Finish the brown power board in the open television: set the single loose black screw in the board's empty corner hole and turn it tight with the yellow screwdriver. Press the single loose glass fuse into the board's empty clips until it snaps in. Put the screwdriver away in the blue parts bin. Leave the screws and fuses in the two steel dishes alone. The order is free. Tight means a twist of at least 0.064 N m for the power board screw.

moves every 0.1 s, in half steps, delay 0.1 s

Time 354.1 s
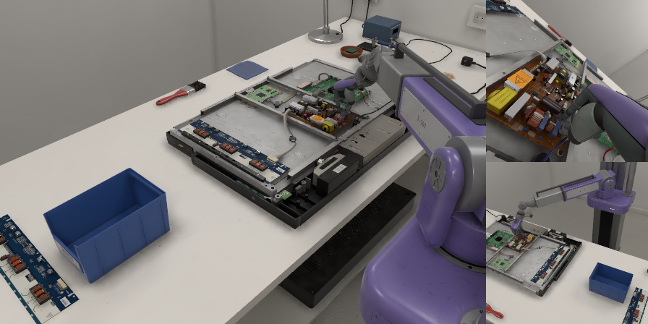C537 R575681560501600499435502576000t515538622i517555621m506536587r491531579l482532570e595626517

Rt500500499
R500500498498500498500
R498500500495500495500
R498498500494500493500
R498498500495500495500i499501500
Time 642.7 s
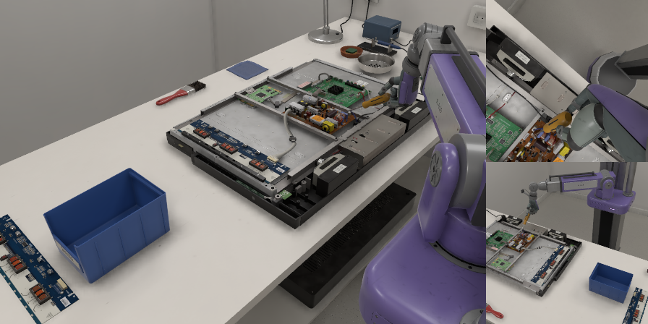C537 R600657535443559557542581458002t516531621i516563622m507532570r492529565l483531557e610604490

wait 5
R500498500
hold
hold
R500500500
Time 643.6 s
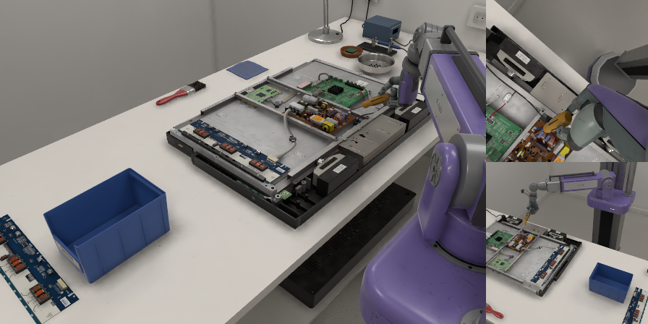C537 R600657535443559557542581458002t516531621i516563622m507532570r492529565l483531557e610604490

hold
hold
hold
hold
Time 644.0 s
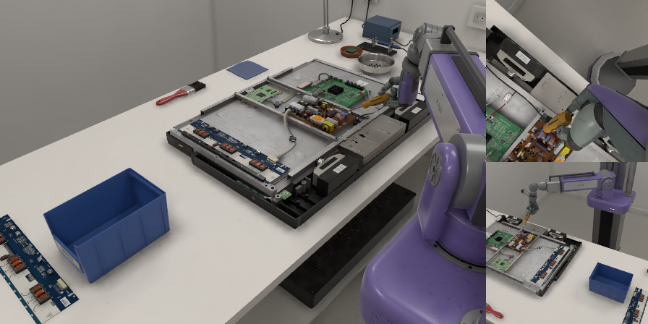C537 R600657535443559557542581458002t516531621i516563622m507532570r492529565l483531557e610605491

hold
hold
R498498500
hold
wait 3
